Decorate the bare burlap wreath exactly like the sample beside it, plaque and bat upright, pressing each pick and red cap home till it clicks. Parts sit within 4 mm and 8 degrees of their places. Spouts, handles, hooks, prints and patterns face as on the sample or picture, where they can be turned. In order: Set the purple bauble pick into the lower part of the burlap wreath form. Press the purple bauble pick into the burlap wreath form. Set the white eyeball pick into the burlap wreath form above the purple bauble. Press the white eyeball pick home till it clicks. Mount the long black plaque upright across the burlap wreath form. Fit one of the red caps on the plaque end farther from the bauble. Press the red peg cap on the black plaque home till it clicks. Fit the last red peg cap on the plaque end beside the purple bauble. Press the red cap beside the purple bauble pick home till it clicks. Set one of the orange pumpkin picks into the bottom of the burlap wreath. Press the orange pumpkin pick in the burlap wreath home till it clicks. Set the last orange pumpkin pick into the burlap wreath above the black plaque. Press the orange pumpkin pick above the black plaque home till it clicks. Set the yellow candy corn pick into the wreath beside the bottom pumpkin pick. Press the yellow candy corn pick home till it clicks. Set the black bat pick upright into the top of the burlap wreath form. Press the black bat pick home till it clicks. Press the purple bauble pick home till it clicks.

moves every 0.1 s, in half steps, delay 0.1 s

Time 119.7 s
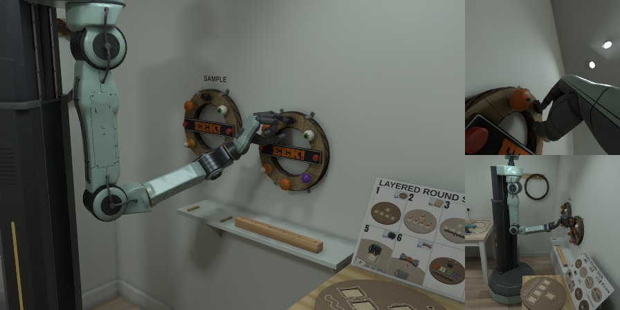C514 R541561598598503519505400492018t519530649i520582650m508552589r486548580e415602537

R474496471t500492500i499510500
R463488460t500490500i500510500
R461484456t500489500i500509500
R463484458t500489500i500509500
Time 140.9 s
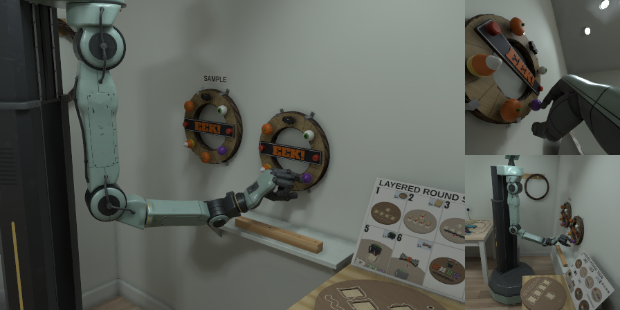C514 R551605582596520521525406475021t520527649i520582649m508553589r486548579e416602537

R518504516i500504501
Ri499504501
Ri499505501
R516502512t500498500i499507501
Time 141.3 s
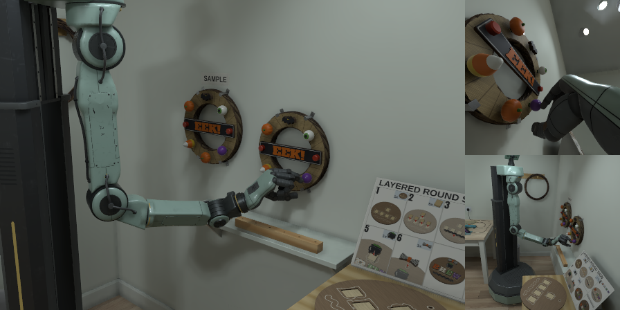C514 R551606582596519521524406475022t520527649i520583649m508553590r486548580e416602537

R502502502t500494500i499512501
R486498488t500491500i499517501
R474490471t500490500i500521501
R465482462t500489500i500514500
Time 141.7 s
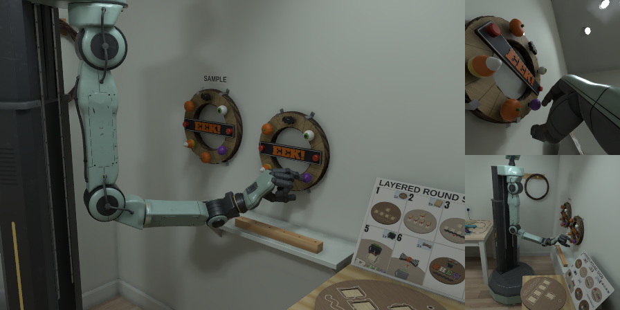C514 R550606581595521522526406476036t519520649i519597650m508553590r486548580e414602536

R465480458t500489500
R467480460t500489500i500504500
R472482467t500489500i500506500
R477482475t500489500i500508500
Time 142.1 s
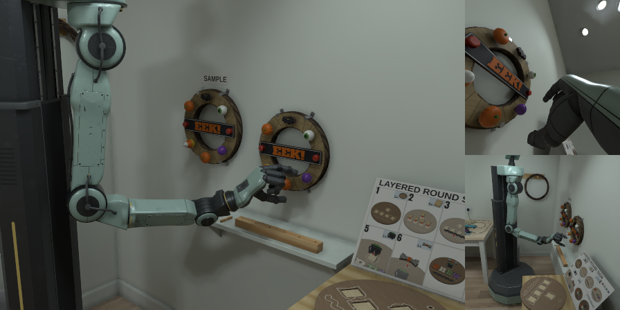C514 R542601572595521522526406477055t519506649i519608650m508553590r486548580e403601532

R486488486t500489500i500509500
Rt500490499i500509499
Rt500490499i500509498
hold
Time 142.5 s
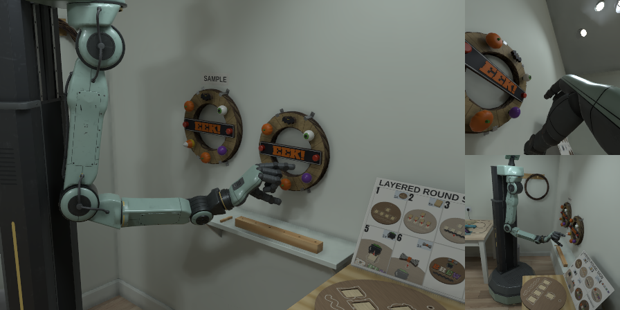C514 R540599569595521522526406477076t519492648i519620650m508553590r486548580e399601531

hold
hold
Ri501500500
hold
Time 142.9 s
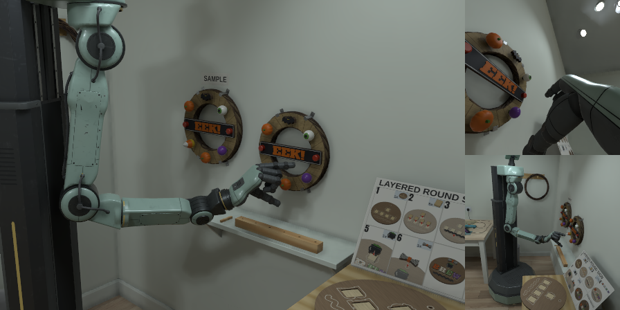C514 R540599569595521522526406477083t519487647i519625648m508553590r486548580e399601531

hold
hold
hold
hold
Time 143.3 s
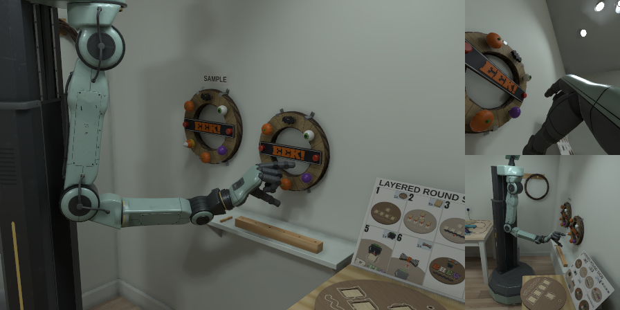C514 R540599569595521522526406477083t519487647i520625648m508553590r486548580e399601531

hold
hold
hold
hold
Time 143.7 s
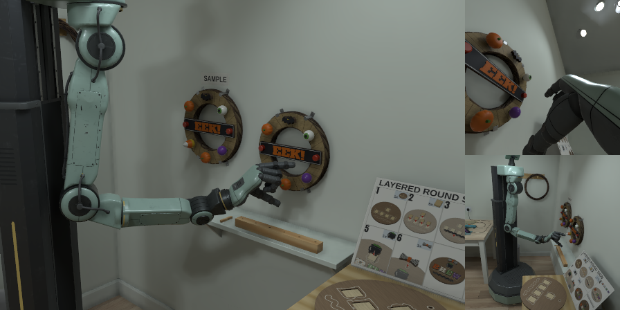C514 R540599569595521522526406477083t519487647i520625648m508553590r486548580e399601531

done
